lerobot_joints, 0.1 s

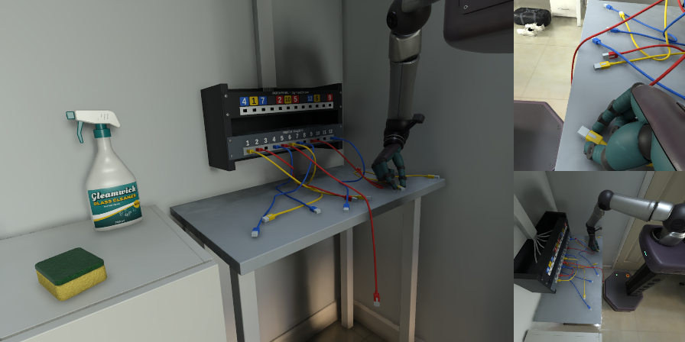R joints 30 95 -18 55 -136 -80 54, 390 -194 795, -50 14 -86, 29 96 -1, 4, tips 16 34 125, 16 62 126, 6 43 74, -10 41 66, -21 39 59. Torso joints 873. Base. Camera -43 588 1031, 82 -53 -20, -56 -83 -8
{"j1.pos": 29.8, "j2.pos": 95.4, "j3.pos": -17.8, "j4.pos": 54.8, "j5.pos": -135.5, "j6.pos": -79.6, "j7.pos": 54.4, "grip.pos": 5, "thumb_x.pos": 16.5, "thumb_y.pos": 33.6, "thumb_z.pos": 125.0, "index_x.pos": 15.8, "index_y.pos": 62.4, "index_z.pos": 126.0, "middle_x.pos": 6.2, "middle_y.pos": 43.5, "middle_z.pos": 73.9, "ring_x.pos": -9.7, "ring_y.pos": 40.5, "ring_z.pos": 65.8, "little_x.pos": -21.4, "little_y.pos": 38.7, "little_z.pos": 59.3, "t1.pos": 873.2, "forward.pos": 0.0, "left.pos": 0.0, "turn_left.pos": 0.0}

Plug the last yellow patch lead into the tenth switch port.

{"j1.pos": 29.8, "j2.pos": 95.9, "j3.pos": -17.9, "j4.pos": 54.6, "j5.pos": -135.6, "j6.pos": -79.0, "j7.pos": 54.4, "grip.pos": 0, "thumb_x.pos": 14.9, "thumb_y.pos": 38.0, "thumb_z.pos": 124.9, "index_x.pos": 15.8, "index_y.pos": 57.5, "index_z.pos": 125.7, "middle_x.pos": 6.4, "middle_y.pos": 43.1, "middle_z.pos": 73.8, "ring_x.pos": -9.8, "ring_y.pos": 40.3, "ring_z.pos": 65.5, "little_x.pos": -20.7, "little_y.pos": 39.5, "little_z.pos": 59.0, "t1.pos": 872.6, "forward.pos": 0.1, "left.pos": 0.0, "turn_left.pos": 0.0}
